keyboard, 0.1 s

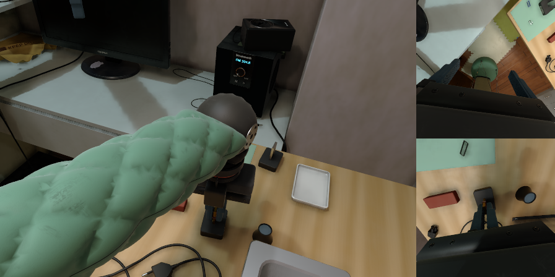R 38 469 325, 0 100 0, 98 0 -20, 7. L -264 223 681, 0 100 0, 23 0 -97, 110. Camera 516, 4 66 75, 100 -5 0

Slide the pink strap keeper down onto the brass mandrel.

R> f3 x7
